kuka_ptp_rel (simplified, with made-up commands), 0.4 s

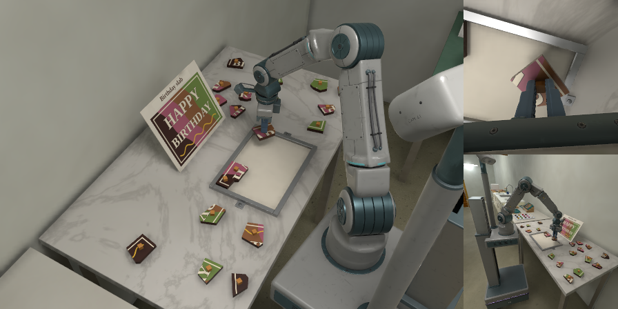R joints 47 34 28 107 -22 44 -38, 503 -213 80, 0 0 -100, 51 -86 0, 12. Torso joints 541. Base. Camera -106 705 1124, 43 -53 -73, -78 -63 0

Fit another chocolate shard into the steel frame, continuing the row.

PTP_REL {A1 -2.42, A2 0.33, A3 7.36, A4 5.34, A5 -7.27, A6 -2.23, A7 -12.46}
GRIP(11.3)
